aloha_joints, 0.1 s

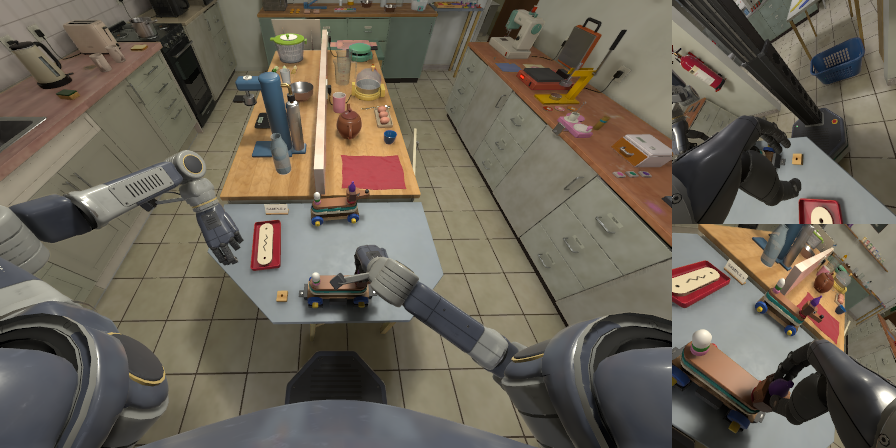R joints 71 27 -119 120 -4 -80 50, 369 -76 190, 0 1 -100, 99 12 0, 19, tips 15 27 124, 24 61 125, 7 61 126, -10 43 56, -22 42 51. L joints 53 85 -107 71 118 -97 -133, 406 302 242, 0 -1 -100, 86 52 0, 45, tips 15 -17 124, 24 -77 126, 6 -77 125, -10 -40 66, -21 -39 59. Torso joints 764. Base. Head 0 54. Camera 106 0 795, 58 0 -81, 0 -100 0
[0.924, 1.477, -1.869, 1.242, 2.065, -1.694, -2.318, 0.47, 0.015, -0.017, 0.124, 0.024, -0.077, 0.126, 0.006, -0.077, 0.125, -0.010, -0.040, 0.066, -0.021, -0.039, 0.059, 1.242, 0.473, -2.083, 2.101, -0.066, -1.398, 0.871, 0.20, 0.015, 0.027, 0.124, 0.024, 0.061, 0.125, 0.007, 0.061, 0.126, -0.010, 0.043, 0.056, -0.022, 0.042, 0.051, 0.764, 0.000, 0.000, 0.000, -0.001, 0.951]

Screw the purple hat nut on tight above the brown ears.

[0.924, 1.477, -1.869, 1.242, 2.065, -1.693, -2.318, 0.47, 0.015, -0.017, 0.124, 0.024, -0.077, 0.126, 0.006, -0.077, 0.125, -0.010, -0.040, 0.065, -0.021, -0.039, 0.059, 1.155, 0.221, -2.011, 2.030, -0.391, -1.648, 1.069, 0.04, 0.016, 0.040, 0.121, 0.023, 0.055, 0.123, 0.006, 0.054, 0.122, -0.010, 0.043, 0.056, -0.021, 0.041, 0.052, 0.764, 0.000, 0.000, 0.000, -0.002, 0.949]
